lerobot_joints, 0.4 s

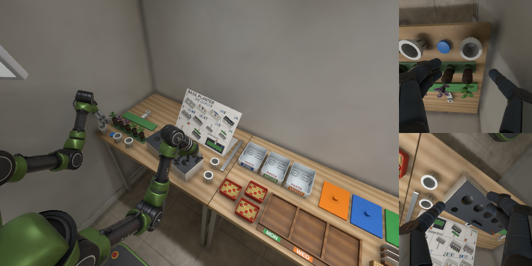R joints -8 35 110 -28 -114 -136, 620 -172 206, 10 16 -98, -63 77 7, 73, tips 0 -46 146, 12 45 147, -12 44 147. L joints 29 36 90 -23 -93 -129, 623 541 122, 21 -7 -98, 13 99 -4, 83, tips 0 51 145, 12 -49 146, -12 -49 146. Torso joints 578. Base. Camera 163 -526 976, 60 38 -71, 55 -83 2
{"right_j1.pos": -8.0, "right_j2.pos": 34.9, "right_j3.pos": 109.7, "right_j4.pos": -28.3, "right_j5.pos": -113.7, "right_j6.pos": -135.8, "right_grip.pos": 58, "right_thumb_x.pos": 0.0, "right_thumb_y.pos": -45.7, "right_thumb_z.pos": 145.8, "right_index_x.pos": 11.5, "right_index_y.pos": 44.5, "right_index_z.pos": 146.8, "right_middle_x.pos": -11.5, "right_middle_y.pos": 44.5, "right_middle_z.pos": 146.6, "left_j1.pos": 28.7, "left_j2.pos": 35.8, "left_j3.pos": 89.5, "left_j4.pos": -23.3, "left_j5.pos": -92.5, "left_j6.pos": -129.1, "left_grip.pos": 66, "left_thumb_x.pos": 0.0, "left_thumb_y.pos": 50.8, "left_thumb_z.pos": 145.3, "left_index_x.pos": 11.5, "left_index_y.pos": -49.5, "left_index_z.pos": 146.4, "left_middle_x.pos": -11.5, "left_middle_y.pos": -49.4, "left_middle_z.pos": 146.5, "t1.pos": 578.1, "forward.pos": 0.0, "left.pos": 0.0, "turn_left.pos": 0.0}

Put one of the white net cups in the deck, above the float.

{"right_j1.pos": -8.0, "right_j2.pos": 34.9, "right_j3.pos": 109.7, "right_j4.pos": -28.3, "right_j5.pos": -113.7, "right_j6.pos": -135.9, "right_grip.pos": 58, "right_thumb_x.pos": 0.0, "right_thumb_y.pos": -46.0, "right_thumb_z.pos": 145.8, "right_index_x.pos": 11.5, "right_index_y.pos": 44.9, "right_index_z.pos": 146.8, "right_middle_x.pos": -11.5, "right_middle_y.pos": 44.8, "right_middle_z.pos": 146.6, "left_j1.pos": 27.5, "left_j2.pos": 38.1, "left_j3.pos": 85.2, "left_j4.pos": -25.8, "left_j5.pos": -91.4, "left_j6.pos": -143.8, "left_grip.pos": 66, "left_thumb_x.pos": 0.0, "left_thumb_y.pos": 51.0, "left_thumb_z.pos": 145.2, "left_index_x.pos": 11.5, "left_index_y.pos": -49.7, "left_index_z.pos": 146.3, "left_middle_x.pos": -11.5, "left_middle_y.pos": -49.8, "left_middle_z.pos": 146.5, "t1.pos": 578.1, "forward.pos": 0.0, "left.pos": -0.1, "turn_left.pos": 0.0}
